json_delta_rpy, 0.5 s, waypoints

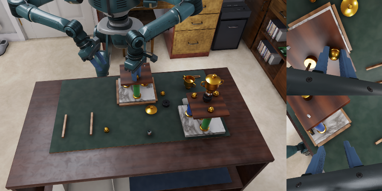R 450 10 195, 10 48 -87, 99 -17 2, 41. L 489 184 174, -1 0 -100, 90 -43 -1, 22. Base. Camera 1250 302 925, -65 -7 -76, -11 99 -1

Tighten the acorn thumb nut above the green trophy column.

{"right": {"position": {"x": 0.2, "y": 0.5, "z": -0.6}, "rotation": {"roll": 0.0, "pitch": -0.1, "yaw": 0.5}}, "left": {"position": {"x": -0.5, "y": 0.1, "z": -0.9}, "rotation": {"roll": -0.1, "pitch": 0.0, "yaw": -60.4}, "grip": 0.11}, "base": {"forward": 0.0, "left": -0.1, "turn_left": 0.0}}
